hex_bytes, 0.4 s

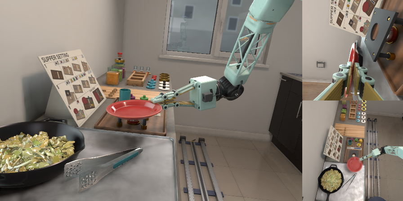R 47 251 835, -91 16 -38, 14 99 7, 5. Base. Camera 385, 2 28 96, 100 -9 0

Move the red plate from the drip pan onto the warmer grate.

B3B89066781CA9C87BFF7800800800
